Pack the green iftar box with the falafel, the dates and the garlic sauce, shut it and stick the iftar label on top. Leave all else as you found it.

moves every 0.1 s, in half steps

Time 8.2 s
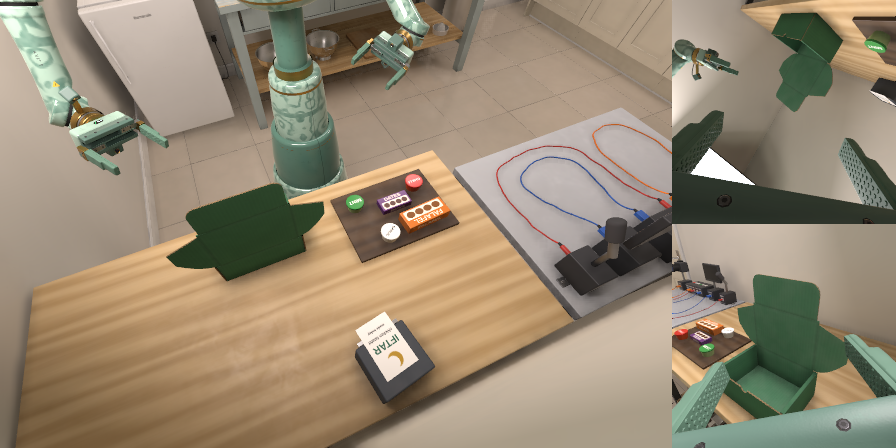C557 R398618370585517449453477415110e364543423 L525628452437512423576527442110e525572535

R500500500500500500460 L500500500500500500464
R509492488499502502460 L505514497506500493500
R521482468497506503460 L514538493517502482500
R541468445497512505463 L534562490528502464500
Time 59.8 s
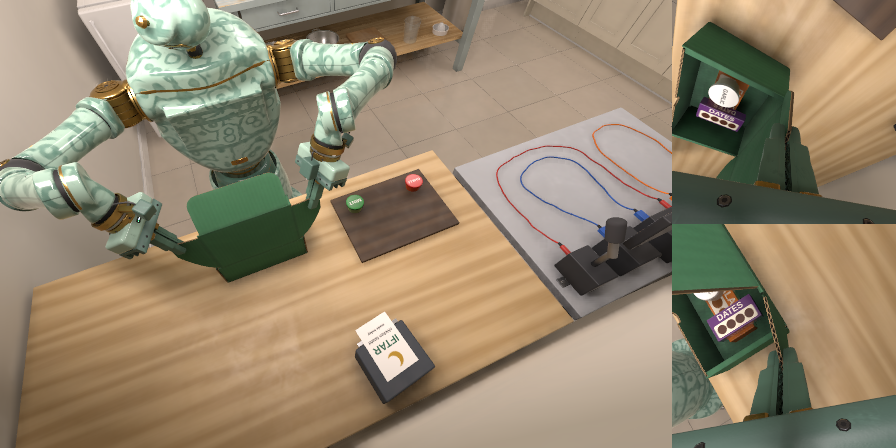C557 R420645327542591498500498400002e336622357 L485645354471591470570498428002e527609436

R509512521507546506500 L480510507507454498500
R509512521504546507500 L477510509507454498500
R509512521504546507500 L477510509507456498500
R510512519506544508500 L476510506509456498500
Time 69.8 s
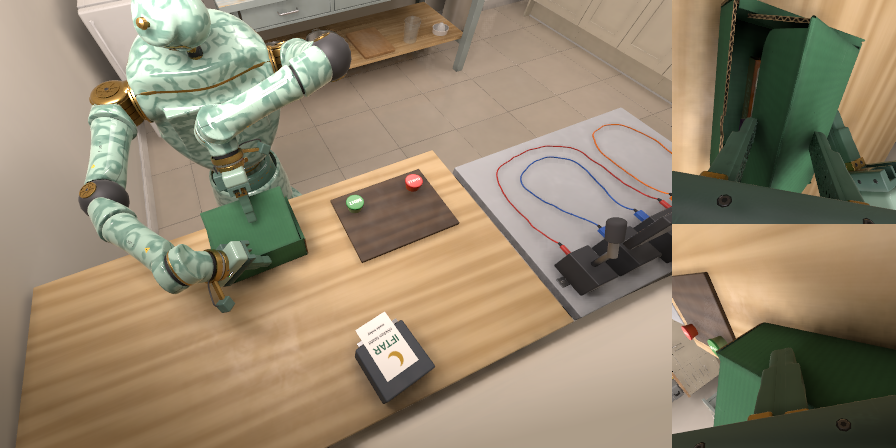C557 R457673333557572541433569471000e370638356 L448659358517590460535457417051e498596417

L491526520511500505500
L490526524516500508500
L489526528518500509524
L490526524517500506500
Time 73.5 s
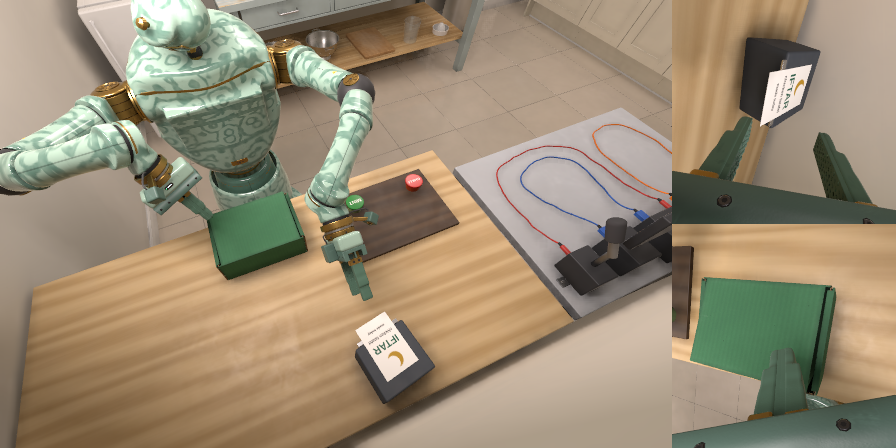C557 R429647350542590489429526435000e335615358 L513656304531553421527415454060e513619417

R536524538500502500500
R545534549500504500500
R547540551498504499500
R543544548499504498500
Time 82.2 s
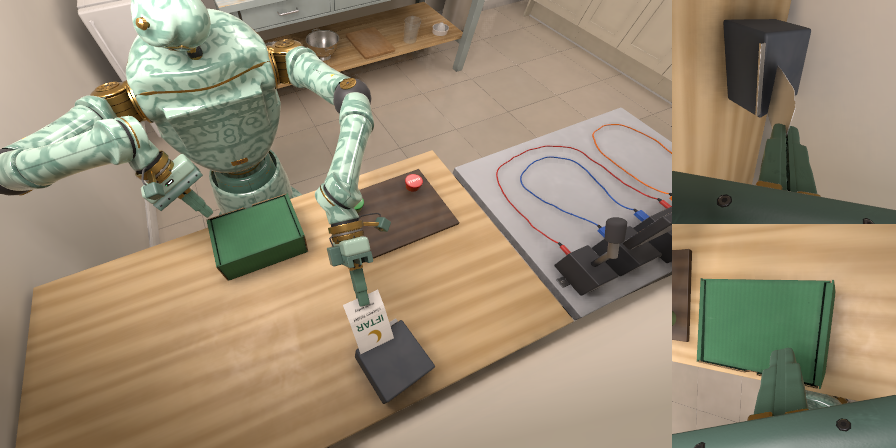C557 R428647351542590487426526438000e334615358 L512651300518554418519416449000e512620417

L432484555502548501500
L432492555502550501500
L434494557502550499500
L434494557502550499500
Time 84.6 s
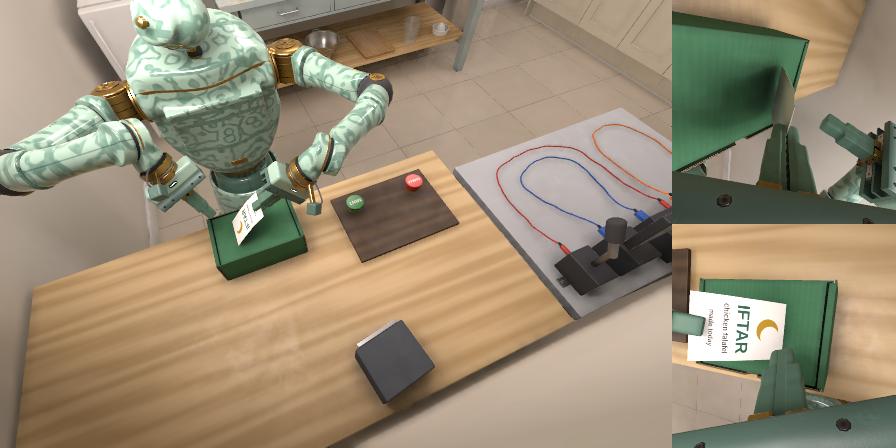C557 R429649351542590487426525438000e336616358 L453649356421560484444420478000e526628429

R545548495 L513540507
R542556496501498498500 L516542508500498500500
R533556498 L516542508
R519546499 L511536507
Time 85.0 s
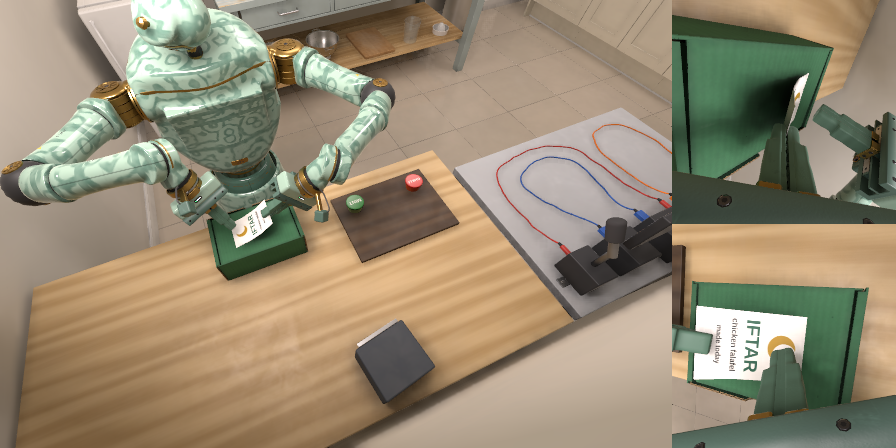C557 R438661350542590488427526437000e343622355 L456658357421560484444420478000e528633432

R506534500 L507530504
R499518502 L503518503
hold
hold
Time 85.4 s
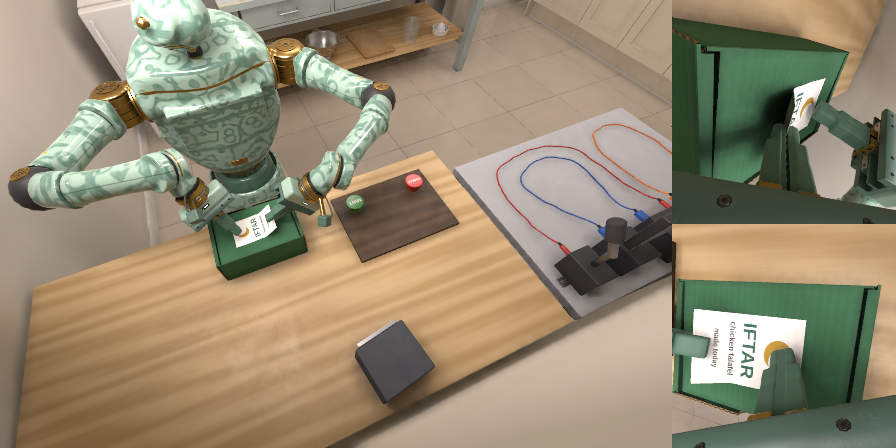C557 R439665349543590488427526437000e343625355 L457663358421560484444420478000e529635433

hold
hold
R500500500
R500502500
R499506502
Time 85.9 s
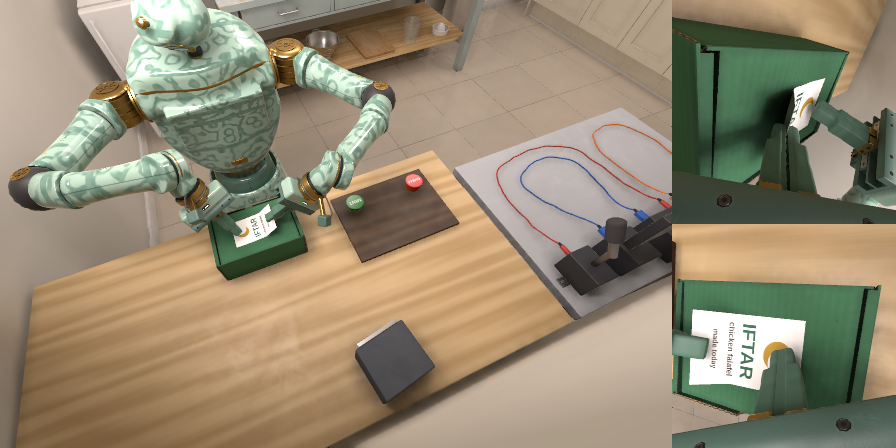C557 R439666349543590488427526437000e343625355 L457663358421560484444420478000e529635433

R499508502
R499508502
hold
hold
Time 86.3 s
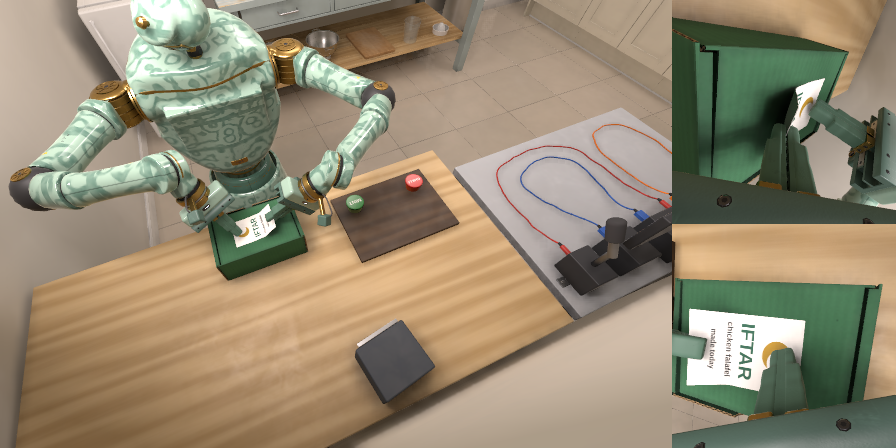C557 R439666349543589488427526437000e343626355 L457663358421560484444420478000e529635433

R499508502 L499500502502500501516
hold
hold
R499508502 L500498500
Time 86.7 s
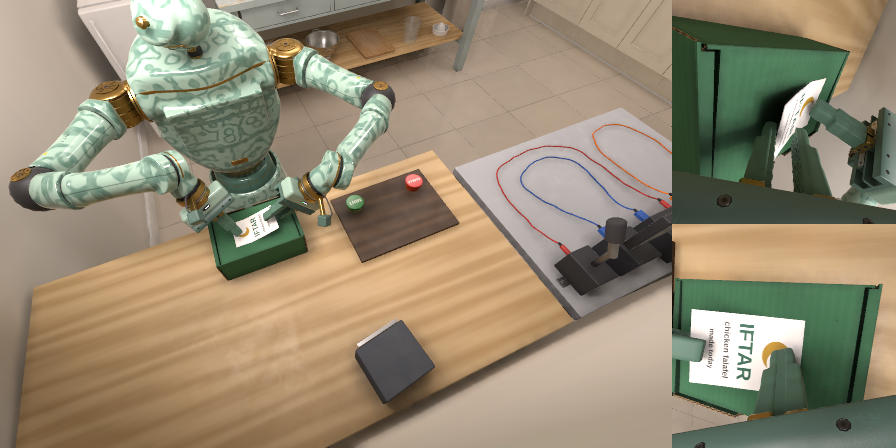C557 R439666349543589487427526436000e343626355 L457663358421560484444420477016e529635433

L506494502
L517486505
L528478505499500496500
L530476506501498488500
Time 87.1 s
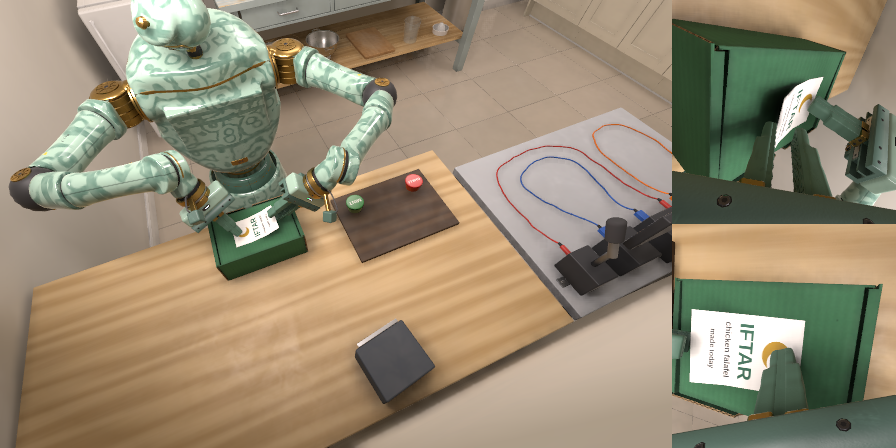C557 R439667349543589487427526436000e343626355 L461660359423561484442421477016e530633434

L522482504504496476484
L508488500507494467500
L483498494506494470500e481450478
L455508484502496484500
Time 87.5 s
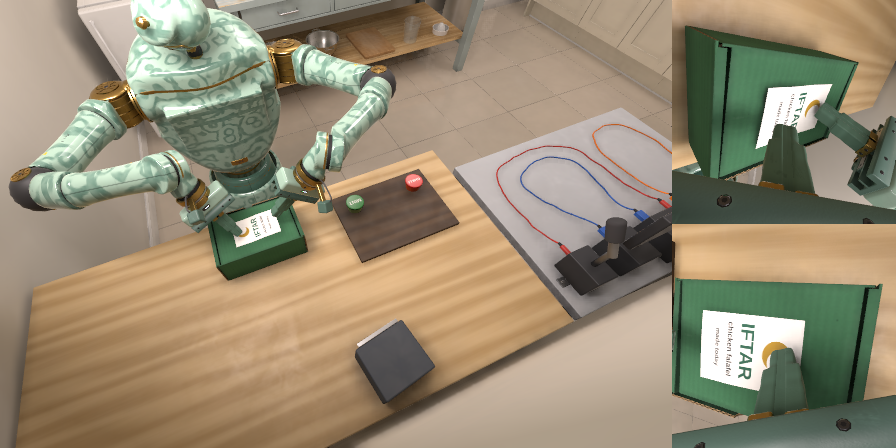C557 R439667349543589487427526436000e343626355 L461658358437576483429435472000e528624432

L435514479
L425516477
L437518482
L462524488
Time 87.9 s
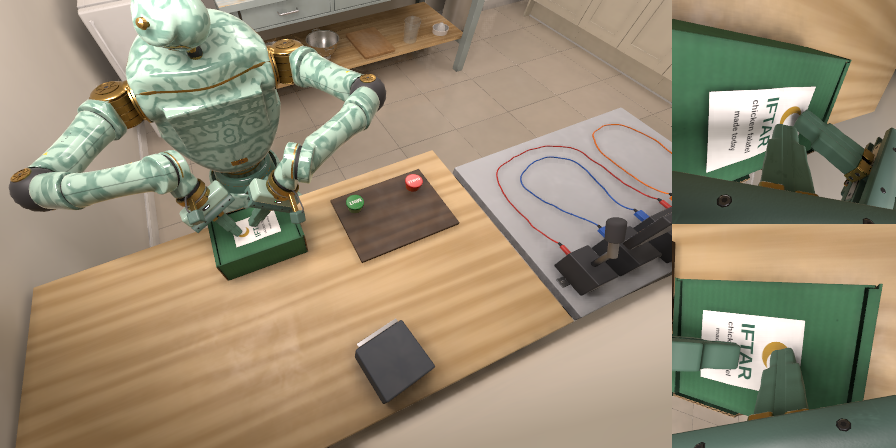C557 R439666349543589487427526437000e343626355 L447662354438577483428436472000e521624424

L485522496
L496512499
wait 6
L500500500
hold
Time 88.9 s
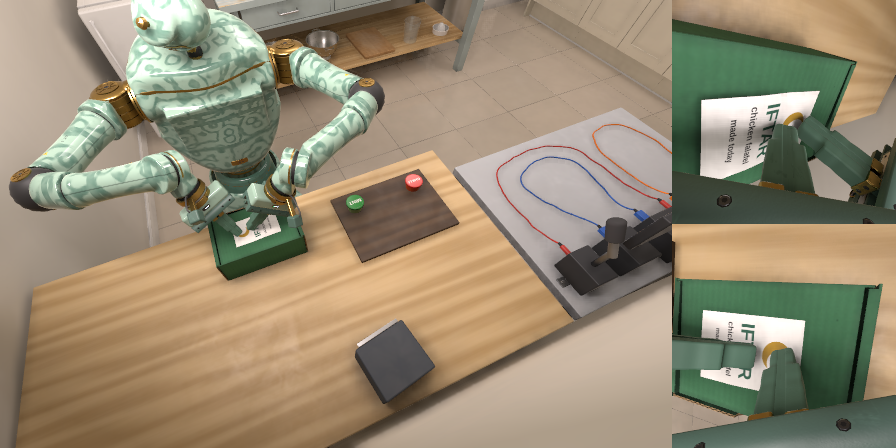C557 R439666349543589487427526436000e343626355 L446665353438576483429436472000e520626422

hold
hold
L500500500
hold
L500502500
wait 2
L502500501
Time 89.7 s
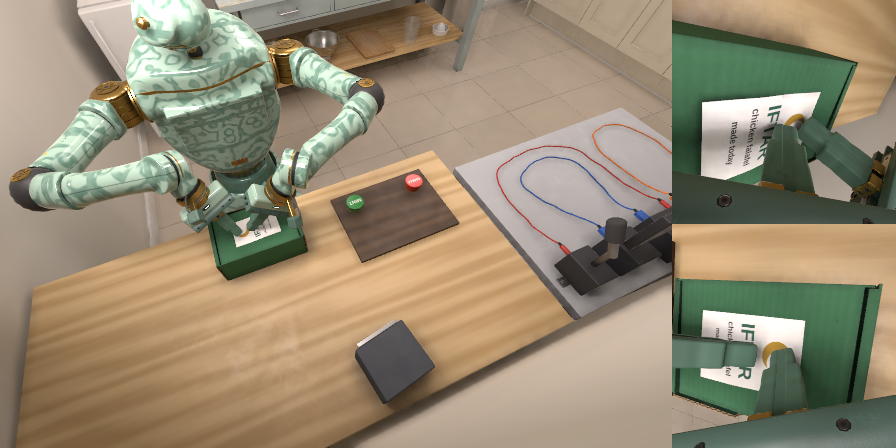C557 R439666349543589487427526436000e343626355 L446665353438576483429436472000e520626422

L507502504
L515502506
L520502509
L526502511
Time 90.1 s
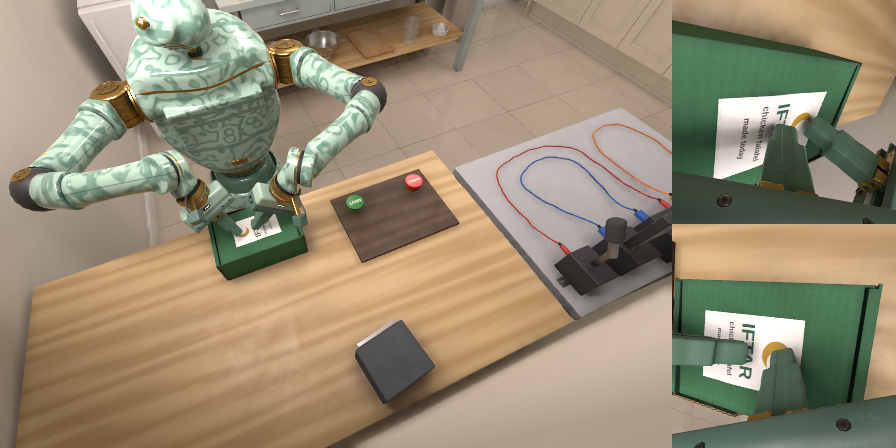C557 R439666349543589487427526436000e343626355 L449665354437576483429435472000e522626424

L526502511
L525500508
L523500508
L520500509
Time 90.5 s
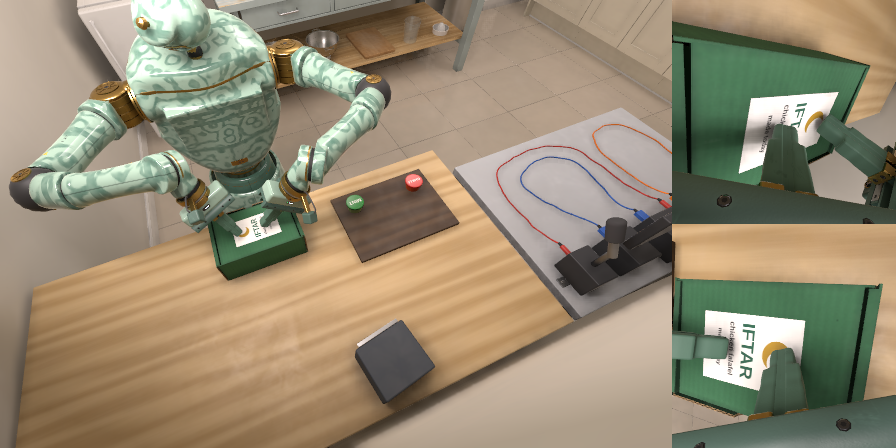C557 R439666349543589487427526436000e343626355 L454665356438576483429435472000e525627427

L514500508
L509502504
L506502502
hold
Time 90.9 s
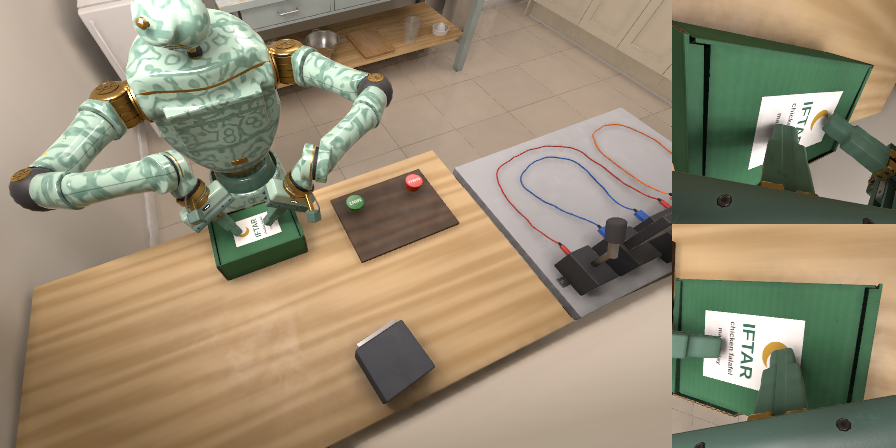C557 R439666349543589487427526436000e343626355 L456665357437576483429435473000e526627429

hold
hold
R498494501 L504484501
R493474502 L508466502
R489442503 L511440505
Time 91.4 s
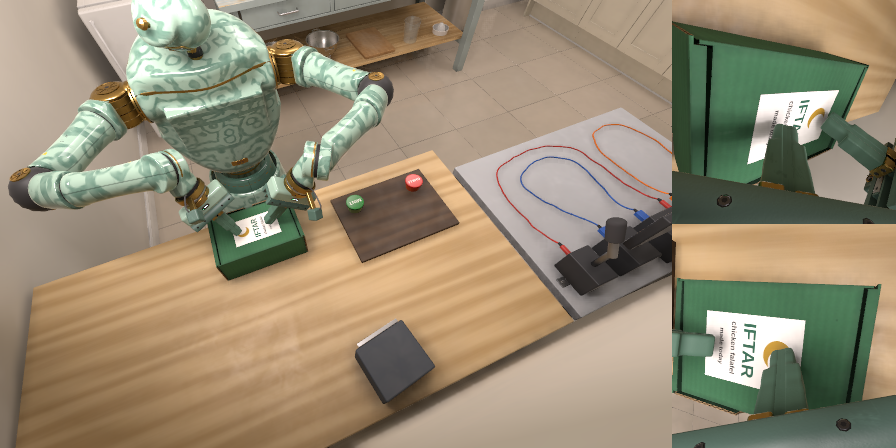C557 R439665349543590488427526437000e343625355 L457663357437576483429436472000e526625429

R483420504 L517422513
R464416505 L530418528
R443422504500500500540 L541424542500500500540
R427434504499500502540 L546432553500500500540
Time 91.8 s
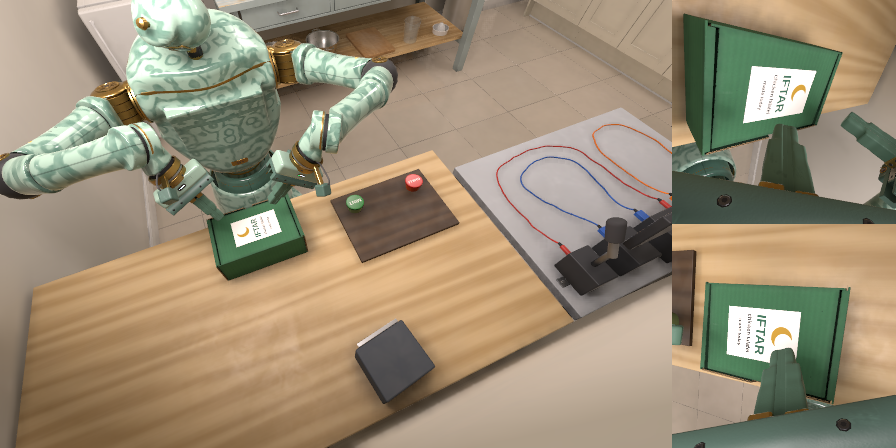C557 R431648350543589488427526437000e337616357 L463646362438576483429436472009e529618435

R419442502499500502540 L548438560500502500540
R419448502500500500540 L550444563502502501540
R425452503502500501540 L547450558502500501540
R441462503502498501540 L536462544501500498532
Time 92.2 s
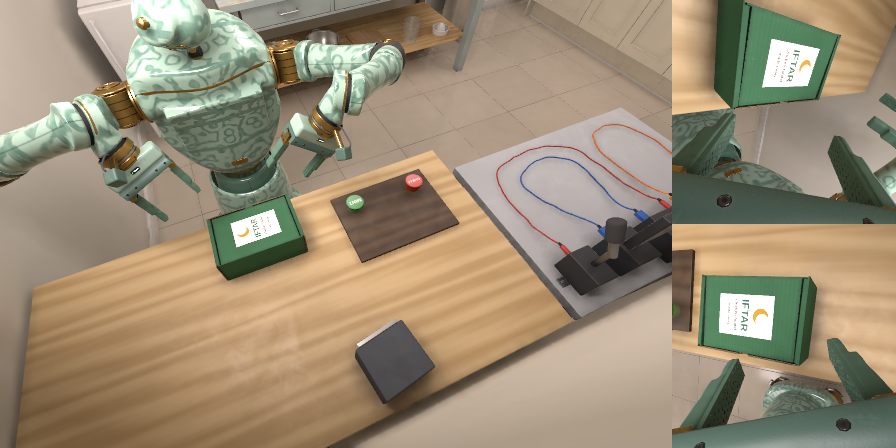C557 R414636351543589488427526437080e323613363 L474634374437576483429435472089e535614447

R460474502499498502530 L525474531
R479488501499500502500 L512488516
hold
L499500502
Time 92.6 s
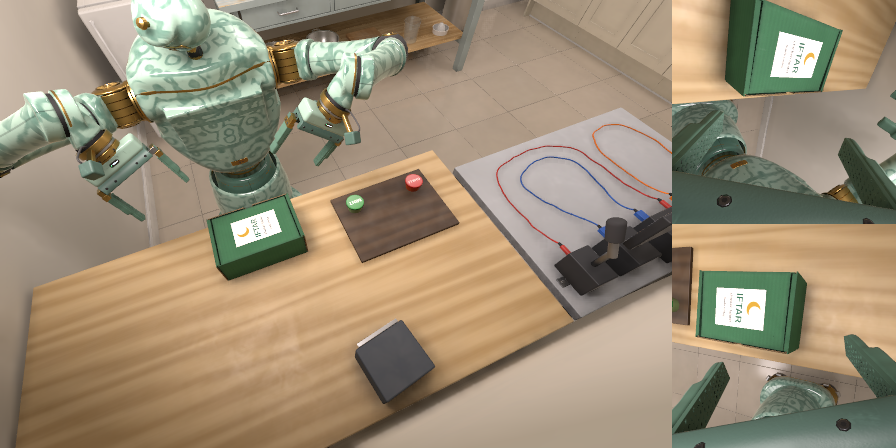C557 R409632351543590488427526436110e319612365 L477631378438577483428436472110e536613451

hold
hold
hold
hold
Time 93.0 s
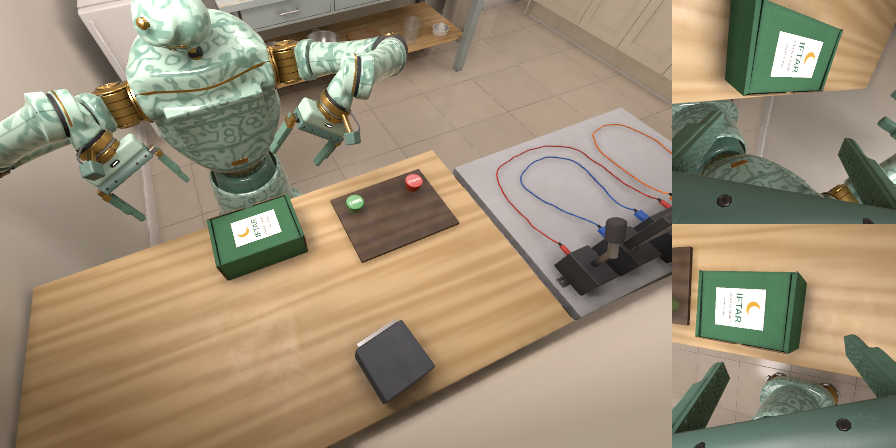C557 R409633351542590488427526437110e319612365 L477631378438577483428436472110e536613451

hold
hold
hold
hold
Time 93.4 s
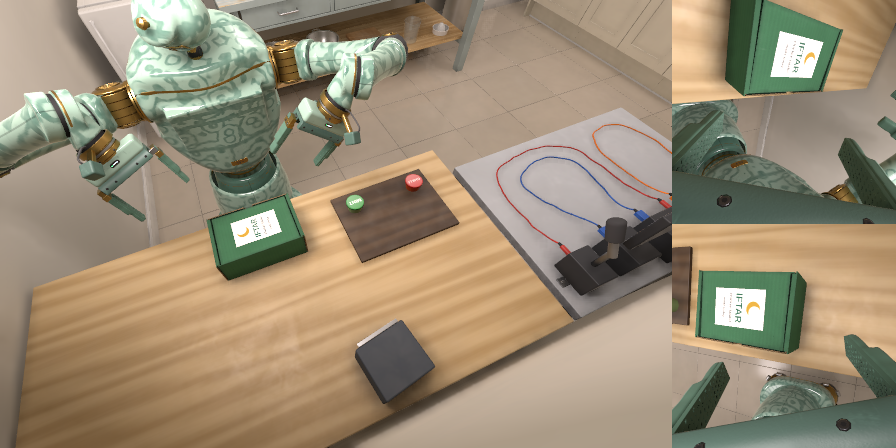C557 R409633351542590488427526437110e320612365 L477631378438577483428436472110e536613451

done
